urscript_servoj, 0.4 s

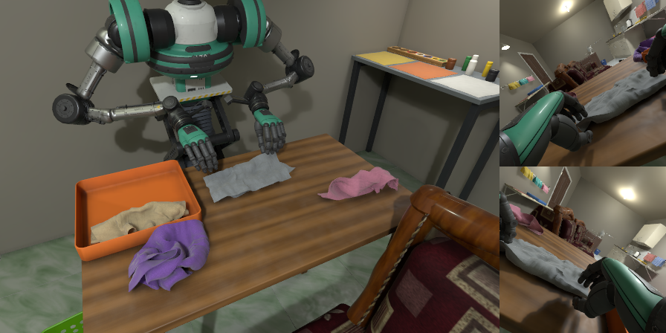R joints 8 47 -45 137 -26 -61 73, 427 -95 36, 45 15 -88, 89 0 46, 27, tips 15 26 125, 21 68 126, 4 68 126, -13 68 122, -28 71 109. L joints 16 53 -53 138 -25 -64 81, 423 97 36, 44 -16 -88, -89 0 -45, 27, tips 15 -26 125, 21 -67 125, 4 -68 126, -13 -68 122, -28 -71 109. Torso joints 199. Base. Camera 1140 -333 541, -73 38 -56, 46 89 1
servoj([0.1474, 0.8179, -0.7874, 2.3990, -0.4491, -1.0684, 1.2731]) # right
rq_move(183) # right
set_thumb([0.015, 0.026, 0.125]) # right
set_index([0.021, 0.068, 0.126]) # right
set_middle([0.004, 0.068, 0.126]) # right
set_ring([-0.013, 0.068, 0.122]) # right
set_little([-0.028, 0.071, 0.109]) # right
servoj([0.2874, 0.9166, -0.9303, 2.4133, -0.4339, -1.1219, 1.4064]) # left
rq_move(183) # left
set_thumb([0.015, -0.026, 0.125]) # left
set_index([0.021, -0.067, 0.125]) # left
set_middle([0.004, -0.068, 0.126]) # left
set_ring([-0.013, -0.068, 0.122]) # left
set_little([-0.028, -0.071, 0.109]) # left
set_torso([0.199])
set_base([0.000, 0.000, 0.0000])

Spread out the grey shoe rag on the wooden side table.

servoj([0.3041, 0.8146, -0.6943, 2.4728, -0.0343, -1.2871, 1.0965]) # right
rq_move(181) # right
set_thumb([0.015, 0.025, 0.125]) # right
set_ring([-0.013, 0.069, 0.122]) # right
set_little([-0.027, 0.071, 0.109]) # right
servoj([0.4377, 0.9654, -0.8258, 2.4900, 0.0093, -1.2674, 1.2581]) # left
rq_move(179) # left
set_thumb([0.015, -0.025, 0.125]) # left
set_index([0.021, -0.068, 0.125]) # left
set_middle([0.004, -0.069, 0.126]) # left
set_ring([-0.013, -0.069, 0.122]) # left
set_base([0.000, 0.000, -0.0001])
